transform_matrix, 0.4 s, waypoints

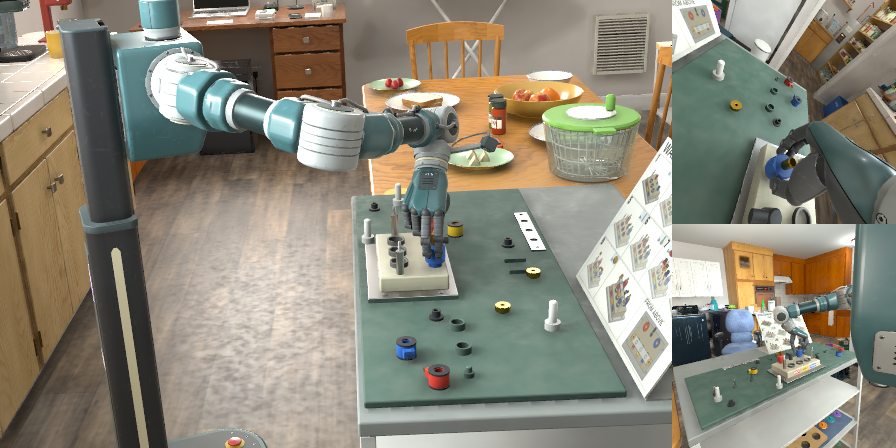R 438 -385 888, 0 0 -100, -56 -83 0, 31, tips 15 23 124, 24 69 125, 5 70 126, -10 42 56, -22 42 51. Base. Camera -216 -1800 1548, 29 88 -36, 94 -33 -5
matrix: 0.829 -0.559 0.001 0.438 -0.559 -0.829 0.001 -0.385 0.001 -0.002 -1.000 0.888; gripper: 0.031; thumb: 0.015 0.023 0.124; index: 0.024 0.069 0.125; middle: 0.005 0.070 0.126; ring: -0.010 0.042 0.056; little: -0.022 0.042 0.051
base: 0.000 0.000 0.000

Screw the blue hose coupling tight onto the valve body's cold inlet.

matrix: 0.977 0.215 0.007 0.437 0.215 -0.977 0.004 -0.384 0.007 -0.002 -1.000 0.888; gripper: 0.043; thumb: 0.015 0.018 0.124; index: 0.024 0.075 0.125; middle: 0.005 0.075 0.126; ring: -0.010 0.041 0.059; little: -0.022 0.040 0.054
